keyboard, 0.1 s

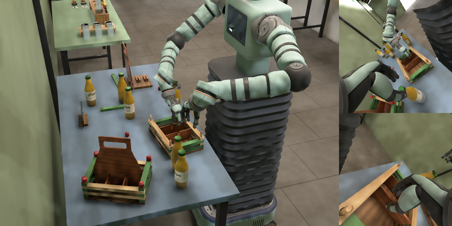R 25 944 1389, -2 100 -5, 49 -3 -87, 28, tips 13 19 104, 18 60 105, 3 60 105. L 73 776 1138, 0 100 0, 54 0 -84, 34, tips 13 -16 105, 18 -62 106, 4 -63 106. Base. Camera 1019, 0 54 84, 100 1 0

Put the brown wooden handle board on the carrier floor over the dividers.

R> a4 r12 w8 e2 z4
